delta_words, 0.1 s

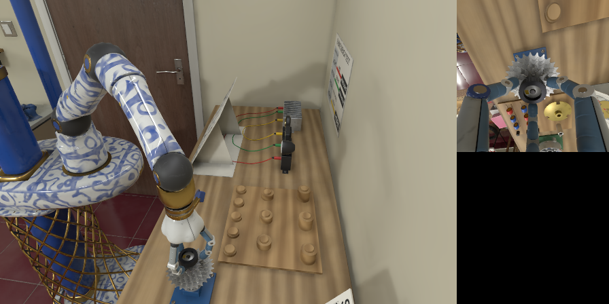R -116 591 454, 0 100 0, 63 0 -78, 53, tips 0 -35 146, 30 17 147, -30 17 146. Base. Camera 1553, -2 55 84, 100 3 0

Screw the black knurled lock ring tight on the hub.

R right 0 ccw 27 close 1t500500500i500500500m500501500 B500500500
